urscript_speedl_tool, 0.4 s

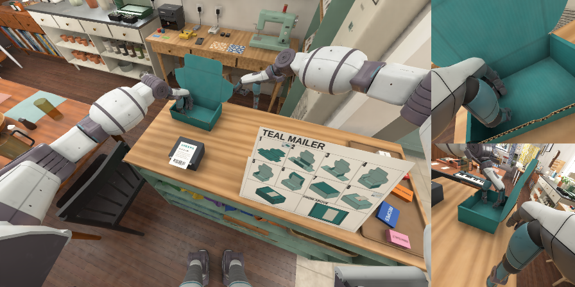R 138 545 636, -22 96 -16, -89 -13 43, 86, tips 21 -14 152, 21 129 153, 8 55 92. L -162 626 650, 11 99 -5, -39 0 -92, 32, tips 22 -32 152, 30 -84 154, 6 -83 152. Base. Head 0 56. Camera 648, 0 83 56, 100 0 0

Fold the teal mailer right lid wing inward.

speedl(in_tool([-0.001, 0.001, 0.004, 0.00, 0.00, 0.00]), a=5) # right
rq_move(71) # right
set_thumb([0.000, 0.000, 0.000]) # right
set_index([0.000, 0.000, 0.000]) # right
set_middle([0.000, 0.000, 0.000]) # right
speedl(in_tool([0.000, 0.000, 0.000, 0.00, 0.00, 0.00]), a=5) # left
rq_move(220) # left
set_thumb([0.001, -0.008, -0.001]) # left
set_index([0.000, 0.006, 0.000]) # left
set_middle([0.002, 0.004, -0.001]) # left
set_base([0.000, 0.000, 0.000])
set_head([0.00, 0.00])
